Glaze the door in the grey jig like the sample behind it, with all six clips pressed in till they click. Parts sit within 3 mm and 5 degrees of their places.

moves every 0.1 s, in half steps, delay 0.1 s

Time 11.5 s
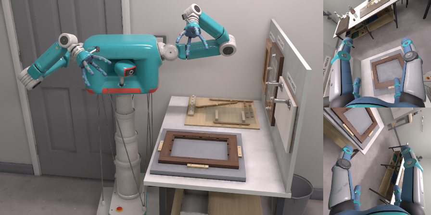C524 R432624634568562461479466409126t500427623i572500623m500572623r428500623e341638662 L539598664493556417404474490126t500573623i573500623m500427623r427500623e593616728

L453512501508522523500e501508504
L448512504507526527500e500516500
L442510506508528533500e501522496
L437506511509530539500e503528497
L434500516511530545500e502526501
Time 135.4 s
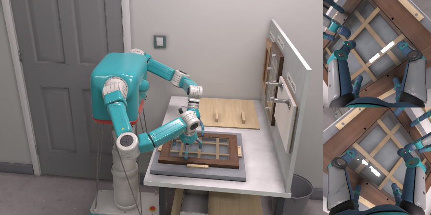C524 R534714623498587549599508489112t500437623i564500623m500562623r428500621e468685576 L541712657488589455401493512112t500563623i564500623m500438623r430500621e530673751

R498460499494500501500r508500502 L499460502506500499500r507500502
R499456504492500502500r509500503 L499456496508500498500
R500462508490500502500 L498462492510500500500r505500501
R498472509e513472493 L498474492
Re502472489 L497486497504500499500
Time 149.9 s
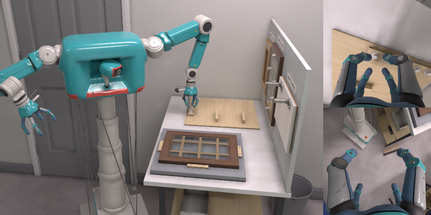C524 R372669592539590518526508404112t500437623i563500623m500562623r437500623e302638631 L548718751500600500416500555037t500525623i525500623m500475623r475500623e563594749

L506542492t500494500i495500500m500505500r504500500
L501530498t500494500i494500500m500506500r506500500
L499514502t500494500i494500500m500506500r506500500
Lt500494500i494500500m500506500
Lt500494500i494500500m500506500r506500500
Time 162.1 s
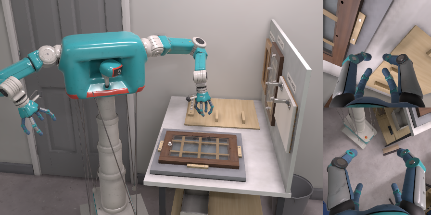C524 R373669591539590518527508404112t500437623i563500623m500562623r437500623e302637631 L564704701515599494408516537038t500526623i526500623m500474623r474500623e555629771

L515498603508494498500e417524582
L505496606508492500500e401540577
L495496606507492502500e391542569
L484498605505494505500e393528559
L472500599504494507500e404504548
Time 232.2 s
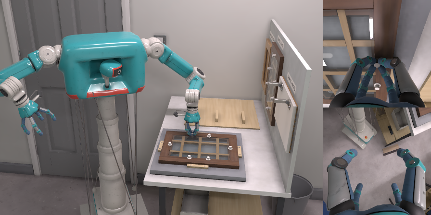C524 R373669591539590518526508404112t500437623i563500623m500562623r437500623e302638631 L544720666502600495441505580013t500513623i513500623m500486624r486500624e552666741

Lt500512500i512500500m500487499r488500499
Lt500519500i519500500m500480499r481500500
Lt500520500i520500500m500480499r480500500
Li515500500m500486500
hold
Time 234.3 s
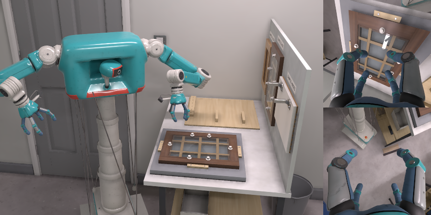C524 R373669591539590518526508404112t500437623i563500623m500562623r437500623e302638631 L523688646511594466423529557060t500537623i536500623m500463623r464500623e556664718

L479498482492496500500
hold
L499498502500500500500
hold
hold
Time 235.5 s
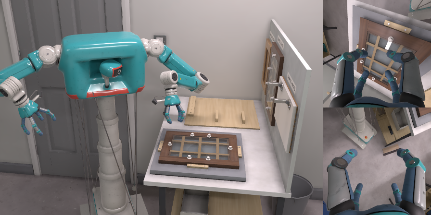C524 R373669591539590518526508404112t500437623i563500623m500562623r437500623e302638631 L519688643512592463421531553060t500537623i536500623m500464623r464500623e555666716

done
